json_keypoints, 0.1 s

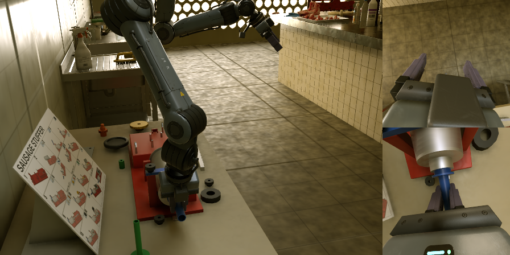R 105 -545 68, -10 36 -93, 97 26 0, 20. L 466 275 347, 64 6 -77, -3 -99 -10, 94. Base. Camera 220 -1433 643, -7 93 -37, 100 7 -4
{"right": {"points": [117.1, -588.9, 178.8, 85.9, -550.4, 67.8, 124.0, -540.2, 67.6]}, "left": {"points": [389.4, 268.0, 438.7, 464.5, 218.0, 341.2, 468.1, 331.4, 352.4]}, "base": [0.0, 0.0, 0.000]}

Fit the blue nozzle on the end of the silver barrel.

{"right": {"points": [115.6, -583.4, 180.1, 90.1, -544.0, 68.7, 117.9, -536.6, 68.7]}, "left": {"points": [389.4, 268.1, 438.9, 464.5, 218.2, 341.3, 468.0, 331.6, 352.6]}}
